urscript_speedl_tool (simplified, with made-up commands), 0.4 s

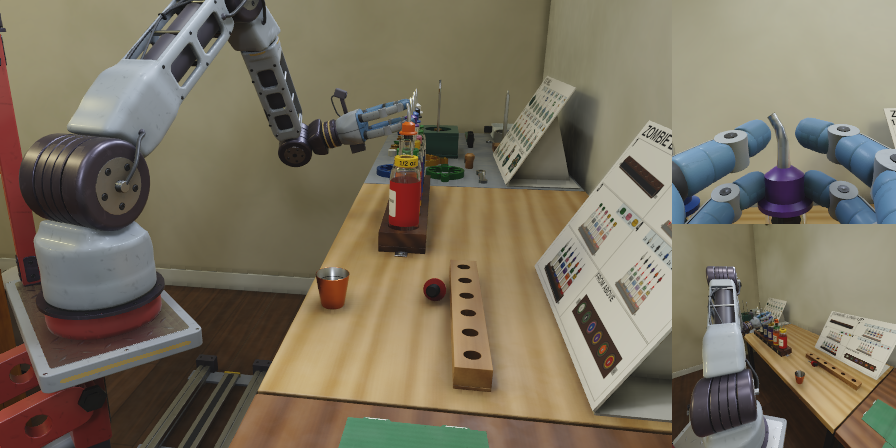R 146 161 1230, 94 -29 -16, -16 1 -99, 14, tips 18 -15 146, 18 15 147, -18 18 147, -18 -18 147. Base. Camera 400, 0 31 95, 100 1 0

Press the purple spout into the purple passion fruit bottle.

speedl(in_tool([0.000, 0.000, 0.000, 0.00, 0.00, 0.00]), a=5)
rq_move(227)
set_thumb([0.000, 0.000, 0.000])
set_index([0.000, 0.000, 0.000])
set_middle([0.000, -0.005, -0.004])
set_ring([0.000, 0.005, -0.003])
set_base([0.000, 0.000, 0.000])
